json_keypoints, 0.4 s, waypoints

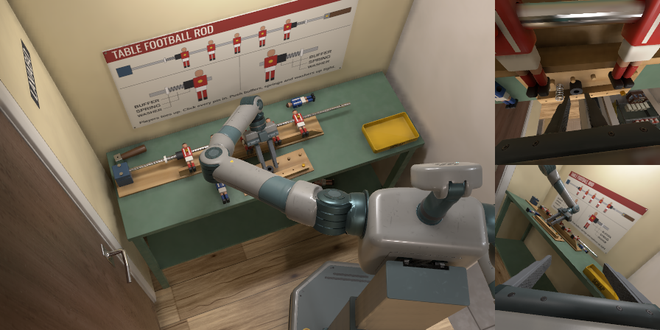R 344 -101 114, 60 79 -12, 73 -48 48, 128. L 422 427 57, -58 -34 -74, 50 -87 0, 36. Base. Camera -482 414 1791, 46 5 -89, 10 -100 -1
{"right": {"points": [272.5, -196.4, 127.9, 290.1, -65.6, 78.2, 398.7, -137.1, 148.9]}, "left": {"points": [492.0, 467.4, 146.3, 436.3, 403.0, 57.3, 408.6, 451.3, 57.1]}, "base": [0.0, 0.0, 0.000]}

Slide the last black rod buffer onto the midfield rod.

{"right": {"points": [272.8, -196.5, 127.8, 290.3, -65.7, 78.1, 399.0, -137.2, 148.8]}, "left": {"points": [492.4, 467.4, 121.8, 436.7, 403.1, 32.7, 409.1, 451.4, 32.5]}}
